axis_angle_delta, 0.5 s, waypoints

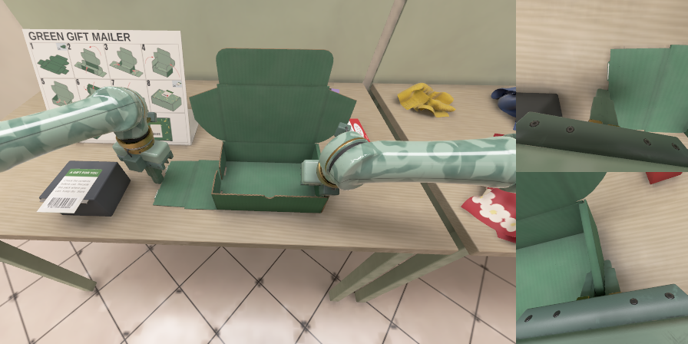R 541 -138 805, 50 -1 -87, -2 -100 0, 9. L 546 275 792, 0 3 -100, -21 -98 -3, 0. Base. Camera 205 3 1229, 65 2 -76, 3 -100 0

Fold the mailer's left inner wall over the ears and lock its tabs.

right position: 0.1 -0.1 -0.7; rotation: -0.36 -0.79 -0.49 0.7; gripper: 0.9
left position: -0.4 -0.9 2.1; rotation: -0.11 -0.88 0.46 16.1; gripper: 0.0
base: 0.0 0.0 0.0
